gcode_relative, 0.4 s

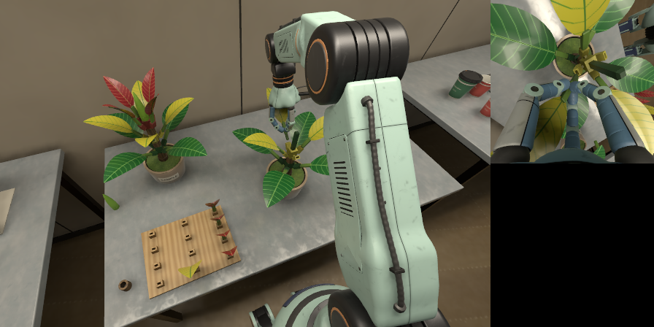R 516 -134 276, -28 -7 -96, -52 85 9, 3, tips 0 -13 146, 3 1 144, -11 7 146. Base. Head -20 53. Camera 41 184 811, 57 -21 -80, -34 -94 0

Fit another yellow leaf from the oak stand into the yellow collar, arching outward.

G91 G1 X-3.7 Y-1.9 Z-6.2 A-1.1 B-0.1 C0.0 S0.0
M100 (middle) -0.6 -1.1 -0.6
